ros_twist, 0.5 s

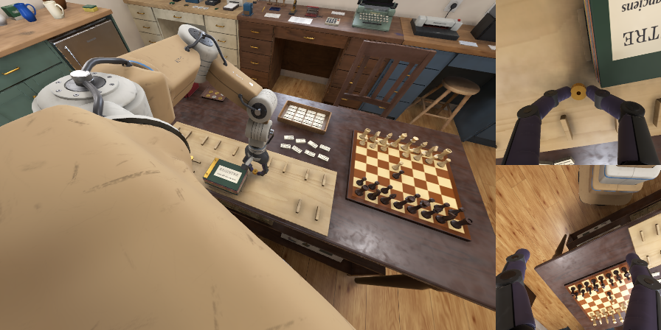R 326 -248 351, 0 0 -100, 0 100 0, 126, tips 0 -74 146, 0 74 147. L 313 330 37, -1 1 -100, -34 94 1, 17, tips 0 18 146, 0 -16 146. Base. Head 52 56. Camera 63 57 632, 34 44 -83, 79 -62 0

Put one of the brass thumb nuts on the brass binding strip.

right_twist: {linear: {x: 0.000, y: -0.001, z: 0.000}, angular: {x: 0.00, y: 0.00, z: 0.00}}
right_gripper: {position: 0.126}
right_thumb: {thumb_x: 0.000, thumb_y: 0.000, thumb_z: 0.000}
right_index: {index_x: 0.000, index_y: 0.000, index_z: 0.000}
left_twist: {linear: {x: -0.036, y: 0.046, z: 0.107}, angular: {x: 0.00, y: -0.01, z: 0.56}}
left_gripper: {position: 0.003}
left_thumb: {thumb_x: 0.000, thumb_y: 0.000, thumb_z: 0.000}
left_index: {index_x: 0.000, index_y: 0.000, index_z: 0.000}
cmd_vel: {linear: {x: 0.000, y: 0.000}, angular: {z: 0.000}}
head: {pan: 0.00, tilt: 0.00}
